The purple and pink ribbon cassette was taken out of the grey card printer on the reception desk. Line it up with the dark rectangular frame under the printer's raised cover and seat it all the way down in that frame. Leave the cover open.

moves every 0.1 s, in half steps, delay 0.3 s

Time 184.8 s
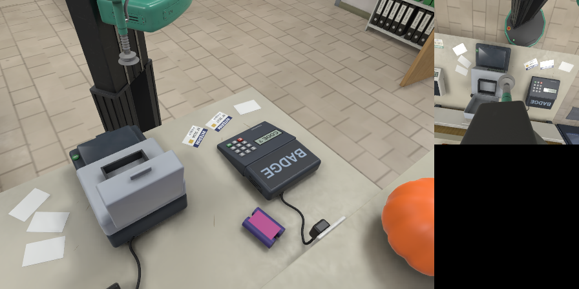C548 R452584387500600493567505574040e448476460

hold
R509504494496496499500
R521508486488492500500
R539516475480484500500
R557524466473476501500
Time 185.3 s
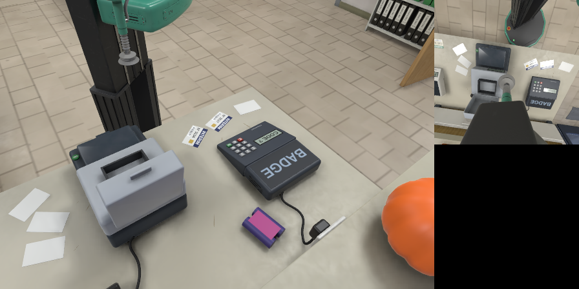C548 R453584386501600491566506575040e448476460

R571530456469472500500
R582536450466468498500
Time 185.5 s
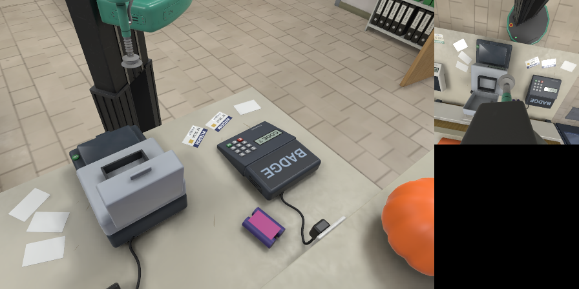C548 R457585384501599485562511578040e448476461

R587540447470464498500
R587542449476464500500
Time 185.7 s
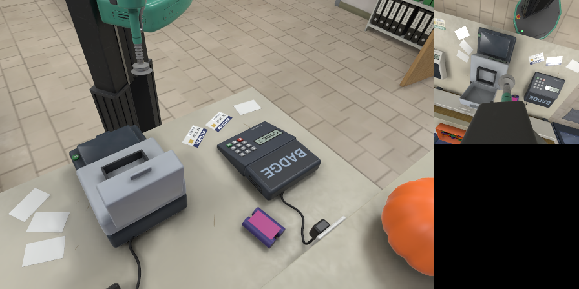C548 R464588380503597475554520582040e450476460

R587542449484464501500
R586544451489466502500
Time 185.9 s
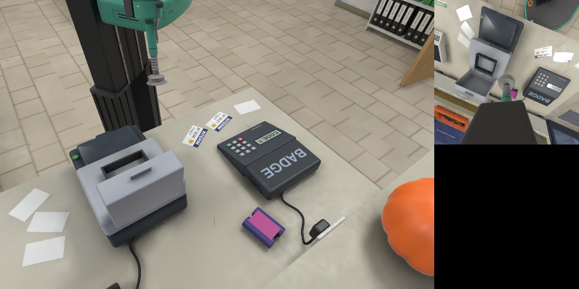C548 R473593374507593465543529585040e452477456

R586546451495466503500
R586548453497466506500
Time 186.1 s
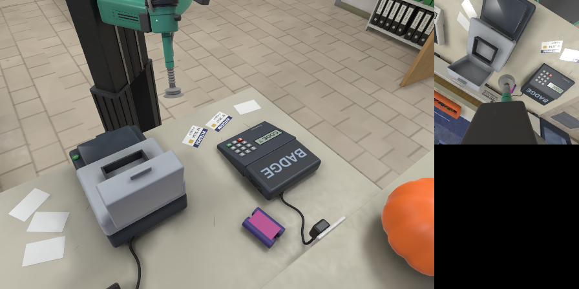C548 R484598368512591460529536589040e456480450

R584550452497464508500
R582554454495466507500
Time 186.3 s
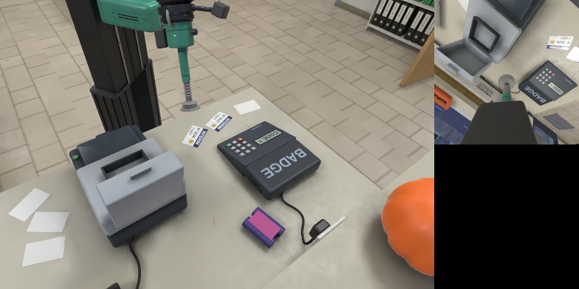C548 R493603363515591461517537591040e460484443

R580556454494466509500
R575558455492468513500
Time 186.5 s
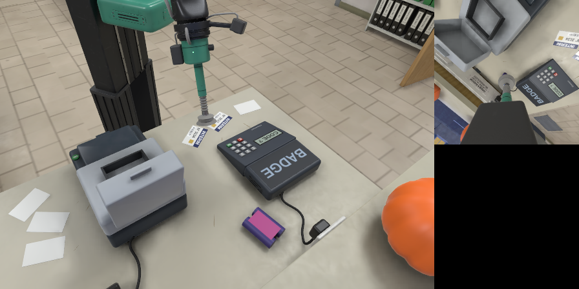C548 R500607359516591461507538592040e466489436

R573564455491468517500
R567568455490468519500
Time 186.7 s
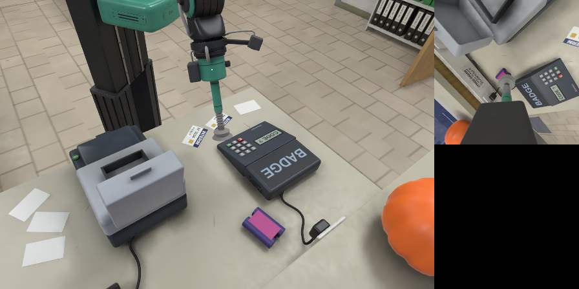C548 R509613354518591462495539592040e471495430

R559572454490470523500
R551578453491472529500
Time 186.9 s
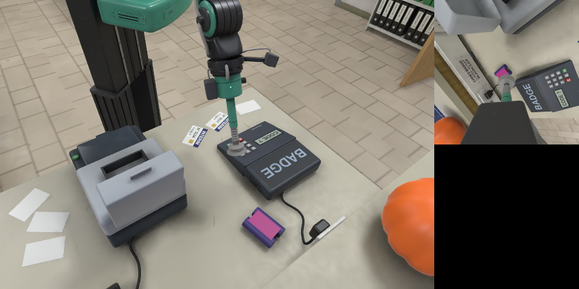C548 R517620349516591461482541589040e477503425

R539578456494474531500
R526572460495476530500
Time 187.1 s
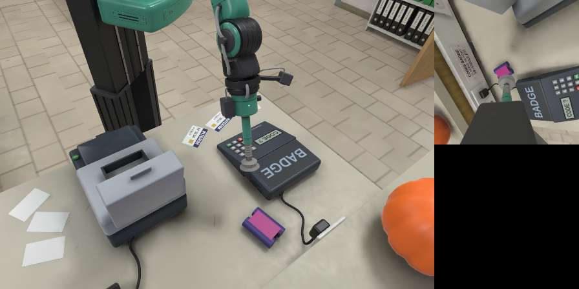C548 R524628344513591460468542585040e483512421

R512556468494482523500
R504546478494486519500
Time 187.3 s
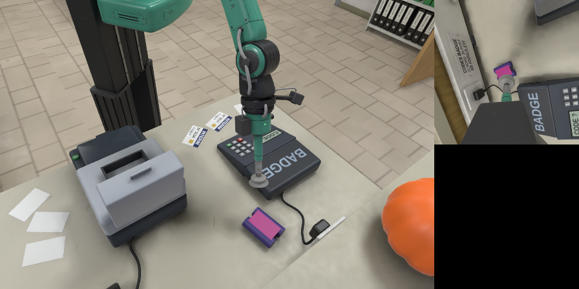C548 R529637340506591460455539581040e489523417

R501528486495492513500
R497516493497494508500
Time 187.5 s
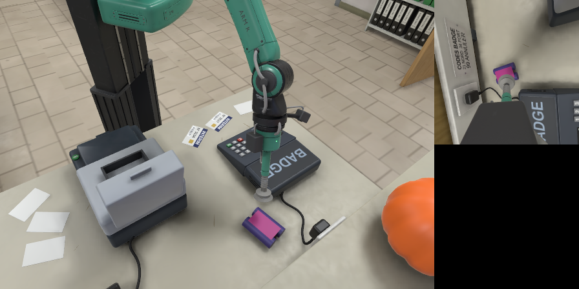C548 R530643336501591458446535577040e492533416

R498506498
hold
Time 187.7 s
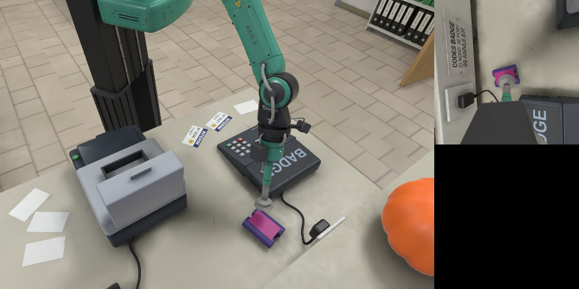C548 R531647334497590457442533574040e493538415

hold
hold
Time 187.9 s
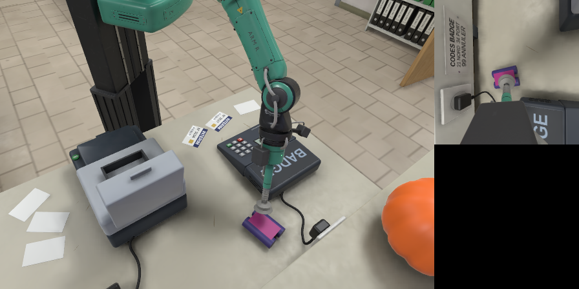C548 R531648334497590456440533573040e494540415

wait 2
R498496502
hold
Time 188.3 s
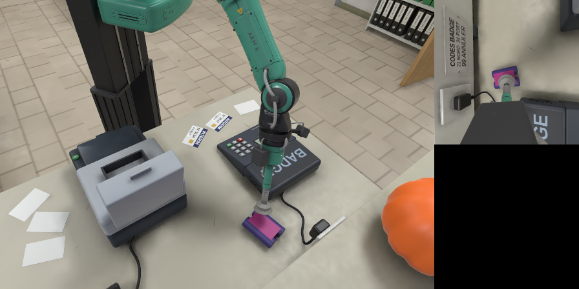C548 R531648334497590456441533573040e494540415

hold
hold
R499506494502492502500
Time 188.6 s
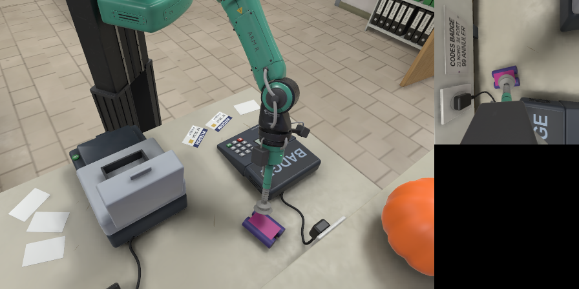C548 R530648334497590456441533573040e494539415

R500514488502484502500
R499522482504480503500
R500522478504476503500
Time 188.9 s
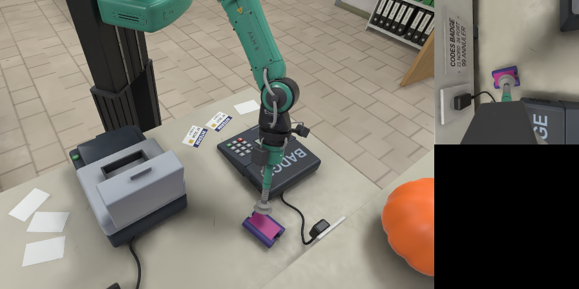C548 R530648334497590456440533573040e494540415

R500524480504476503500
R501526484504478501500
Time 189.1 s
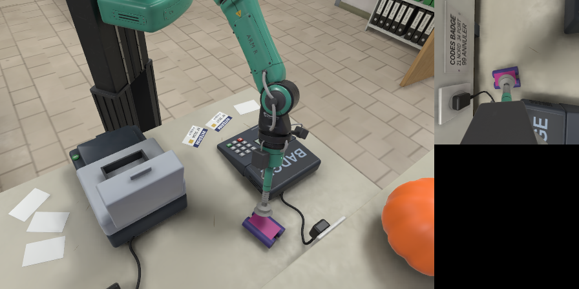C548 R531650332498590457435532569040e493543414

R501524484502486500500
R501520482500494500500
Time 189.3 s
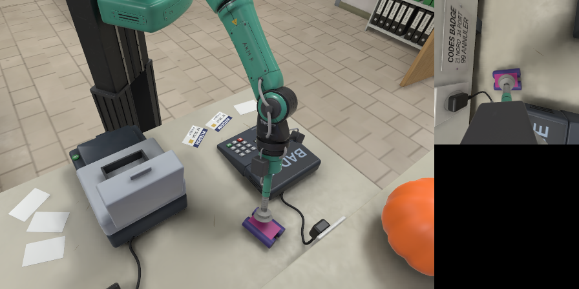C548 R531652329501591458429530563040e492547412

R500518488
R499514494
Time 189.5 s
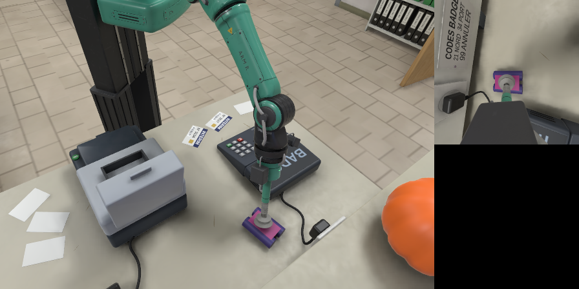C548 R531655328503592460424528559040e491552411

R498510498
R498508500500500500460
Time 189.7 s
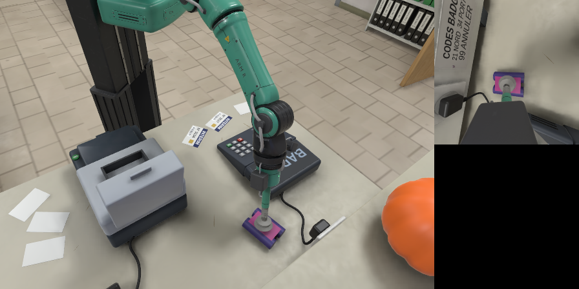C548 R531657326504592460423528558040e490556411

R498506500
R498508500
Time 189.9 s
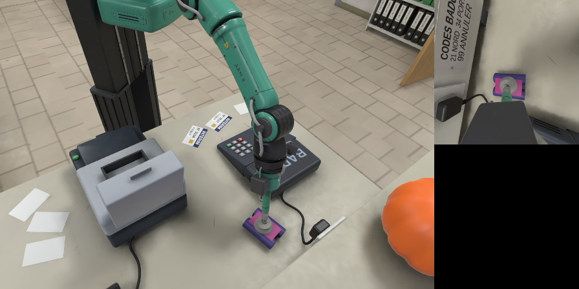C548 R531658325504592460423528558040e490558411

hold
hold
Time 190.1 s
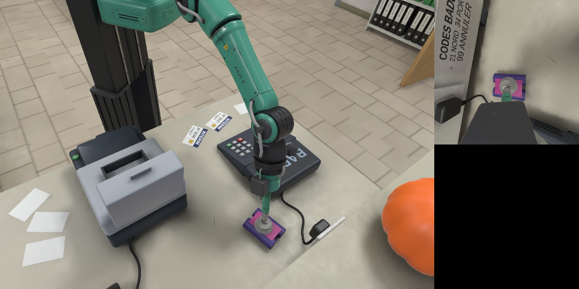C548 R532658325504592460423528557040e490559411

hold
R504508489
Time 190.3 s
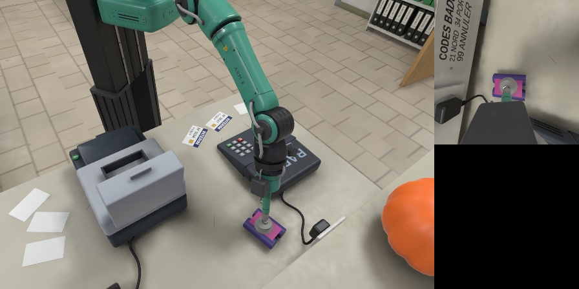C548 R531658325504592461423528558000e490561411

R504502489
R501492492
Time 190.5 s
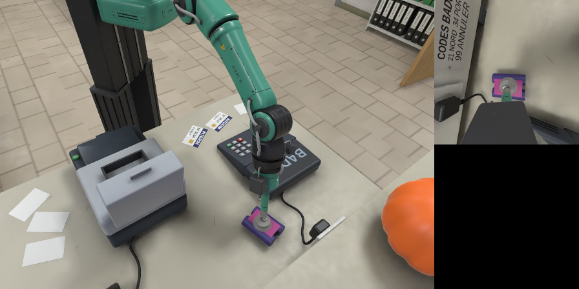C548 R531658326504592461423528558000e490562411

R503476492492492499500
R505456493491482496500
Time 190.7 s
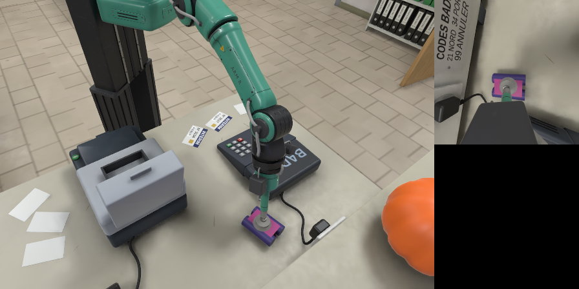C548 R531658326504592462423527558000e490562411

R501440496489474496500
R498432500487468495500
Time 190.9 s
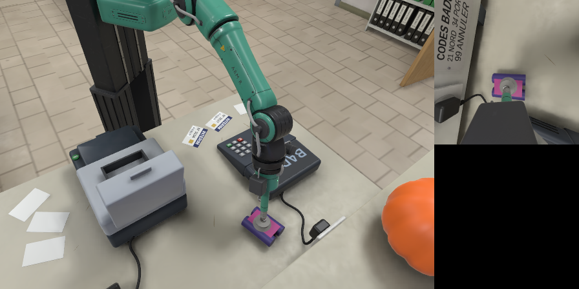C548 R531657326504592461423528557000e490557411

R497436504489470496500
R497448504488476498500
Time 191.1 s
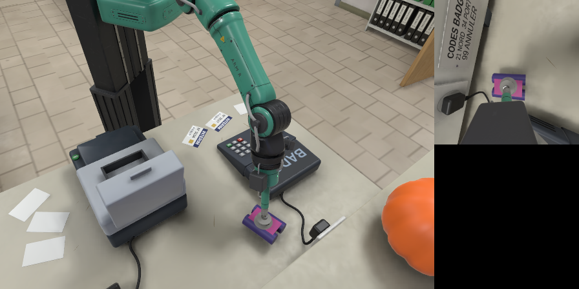C548 R531652326509591459419530550000e489547410

R498468500492484499500
R500484498494490499500
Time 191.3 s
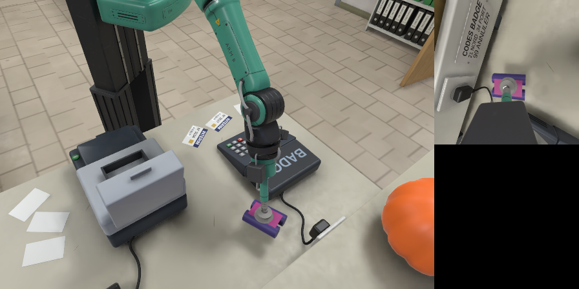C548 R530644326515589456414534539000e487537411

R501494494
R501500494496500497500
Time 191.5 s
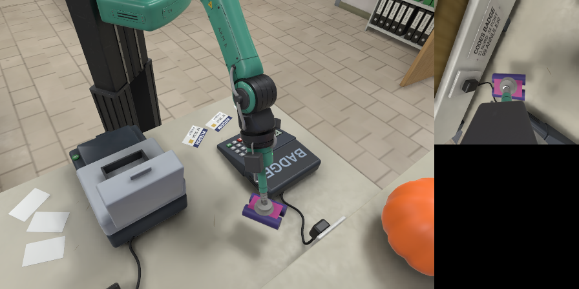C548 R530639327519587455412535531000e485532411

hold
hold
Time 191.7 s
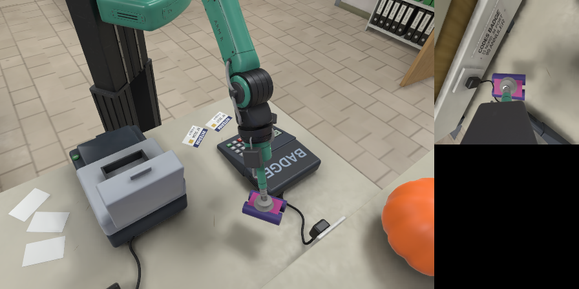C548 R530638328520587455411535528000e485531412

R501502494496500499500
hold
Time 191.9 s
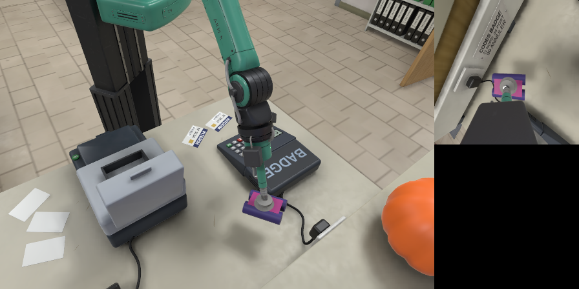C548 R530638328521587455411536528000e485531412

R498494498496498499500
R493478503498492502500
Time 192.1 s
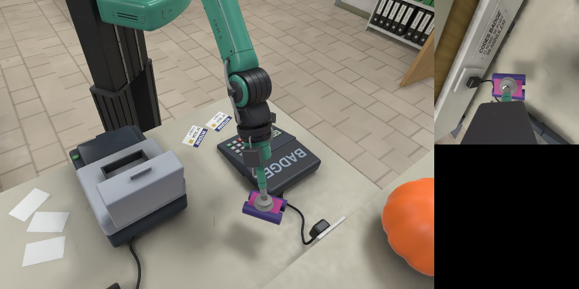C548 R530638328521587455411536528000e485531412

R481460513497486504500
R472446521499482506500
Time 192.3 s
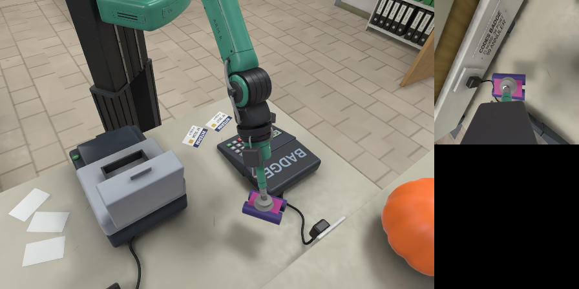C548 R530638328521587455411536528000e485530412

R462436530497476508500
R455428536496474511500
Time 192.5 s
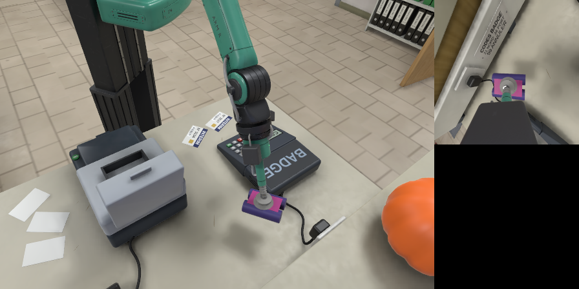C548 R529635329521587455410535525000e483525413

R446428541494472513500
R442428540491472515500
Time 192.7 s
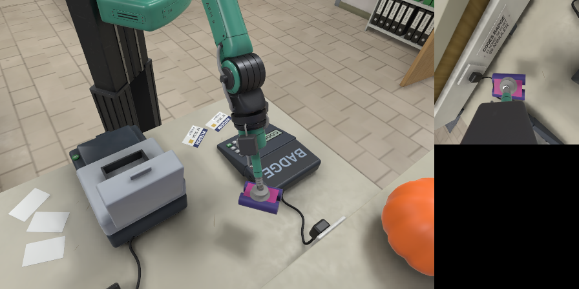C548 R525628332522587456407533518000e480517415

R435436541491472517500
R431442542490472519500
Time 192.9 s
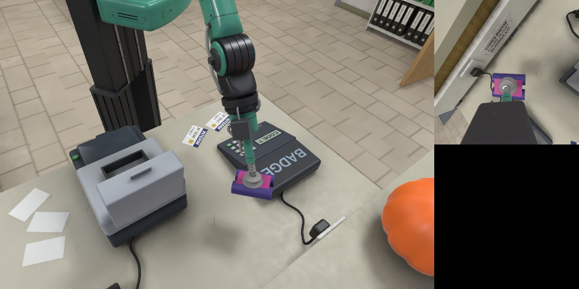C548 R520620336523588457405529508000e476508419

R425450543492472519500
R421456540492474519500
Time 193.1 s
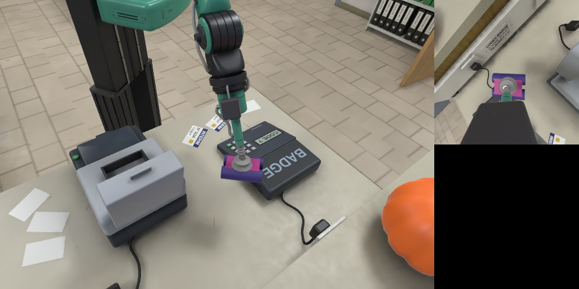C548 R513613341522587457403523497000e472500424

R414464537492474519500
R410474536494472519500
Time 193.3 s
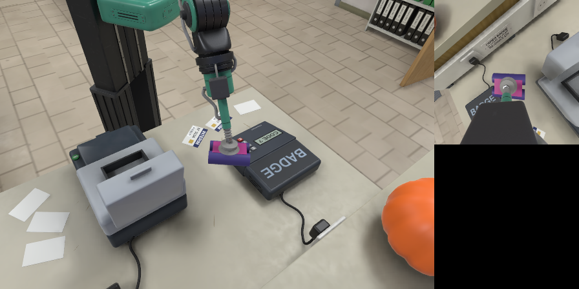C548 R505607346520588456402516487000e467494430

R407484532497472518500
R404496525499472516500
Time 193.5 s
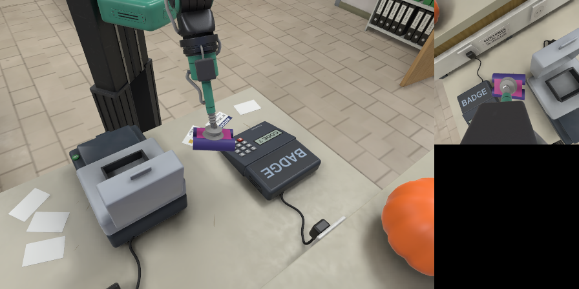C548 R497602350518588456403508477000e462489435

R406506515502472513500
R414516504504470509500
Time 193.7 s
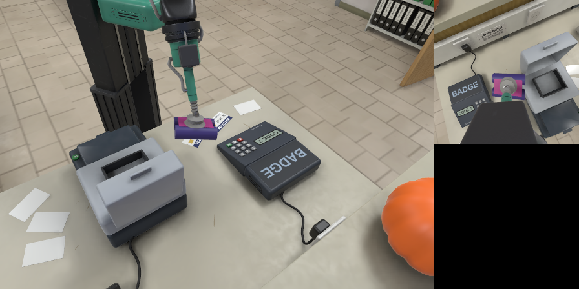C548 R484600355515588456406499465000e458486439

R422526492508470503500
R428538472510468500500
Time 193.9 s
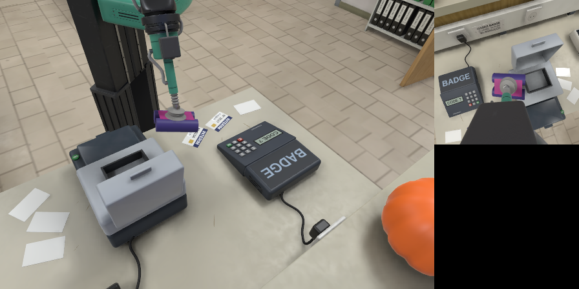C548 R476600357514589457409495459000e453485440

R437544458513470494500
R456544451516476489500
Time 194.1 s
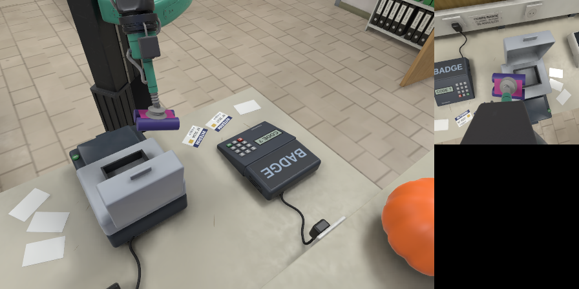C548 R467602358516591461414493449000e449486438

R475538451515484486500
R487528459510492488500
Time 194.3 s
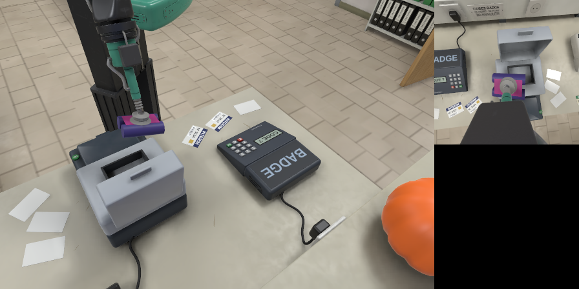C548 R459606355519592467420495440000e445491431

R495518471506498489500
R501510482503498492500
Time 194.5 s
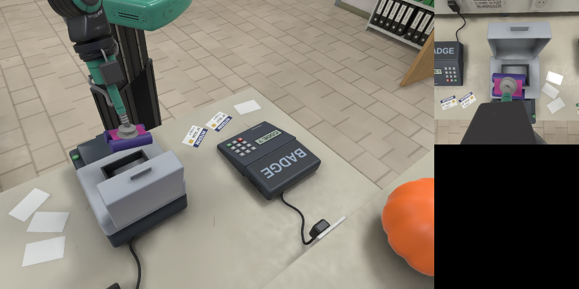C548 R455611350525594475425502434000e442497423

R502506488
R501502492501500496500
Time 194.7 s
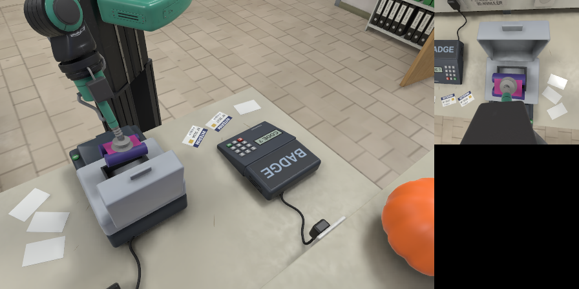C548 R453613346528593479426507433000e441501420

hold
hold
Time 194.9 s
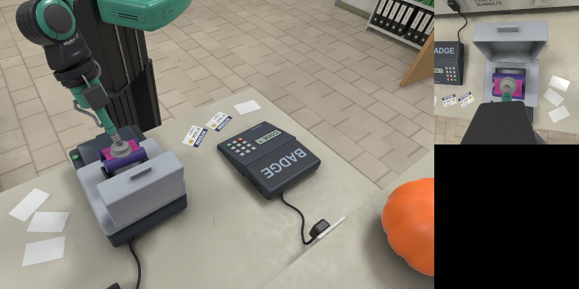C548 R453614345530593480427509433000e440502419

hold
hold
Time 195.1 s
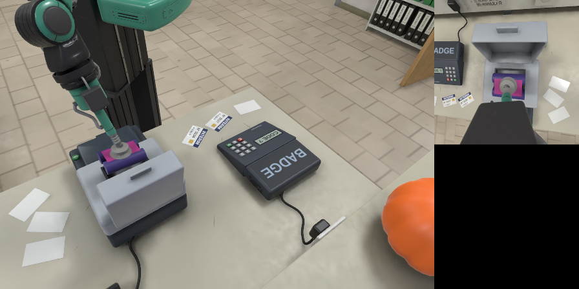C548 R453614344530593480426509433000e440502418

hold
R503504494
R503504492
hold
R503500494
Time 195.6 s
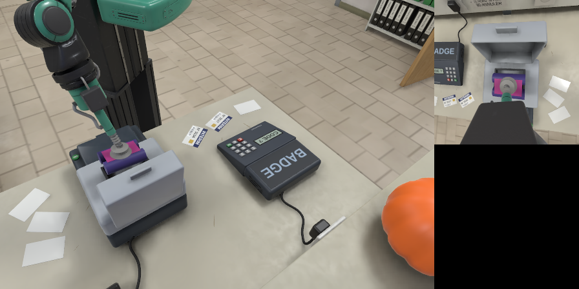C548 R453614344530593480426509433000e440502418

hold
hold
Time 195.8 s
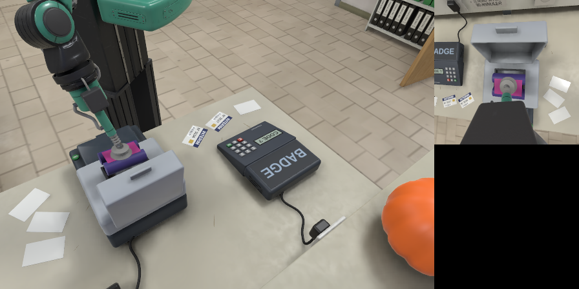C548 R454615344530593480426509433000e440503418

R507506493502500498500
R512512490
R512514492
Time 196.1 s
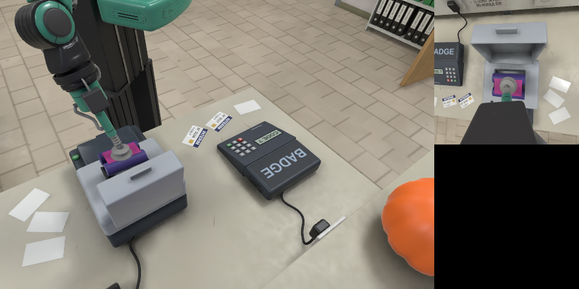C548 R454615344530593480426509433000e440503418

R505512495
R500512498
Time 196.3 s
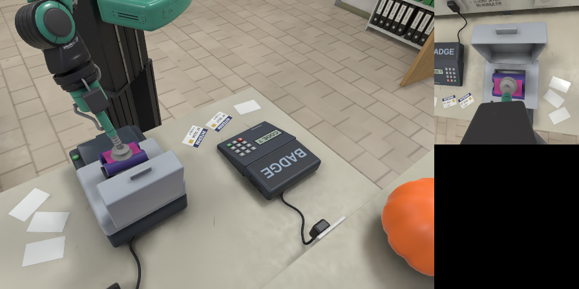C548 R454615343530594481426510433000e441504417

R500514498
R502512500
